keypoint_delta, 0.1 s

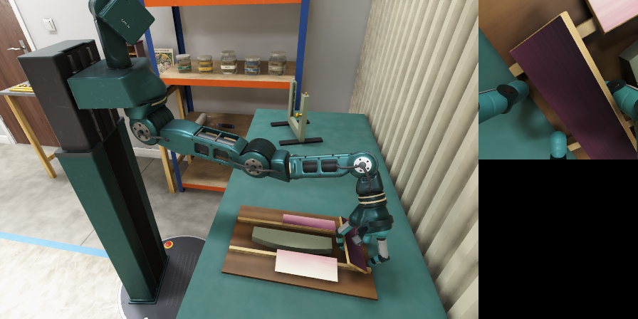R 305 610 447, 0 100 0, -31 0 95, 65, tips 0 -42 153, 36 21 152, -34 20 152. Base. Camera 637, -2 57 82, 100 4 0

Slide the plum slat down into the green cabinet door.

R499499499506500481493500520t500491499i508505500m490506500 B500500500
